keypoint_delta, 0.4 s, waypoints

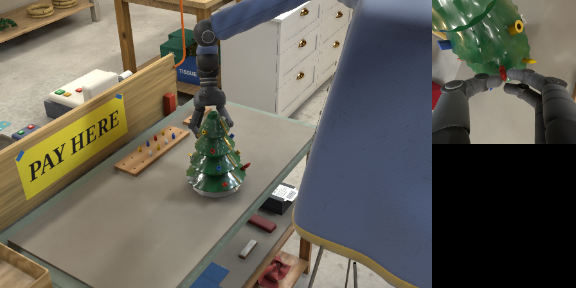R -44 940 1489, 3 87 -49, -94 19 28, 4, tips 0 -14 159, 15 14 161, -15 10 160. Base. Camera 1070, -2 54 84, 100 3 0

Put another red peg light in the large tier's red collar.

R500500500509498497491502503t500495499i500504499m500507500 B500500500
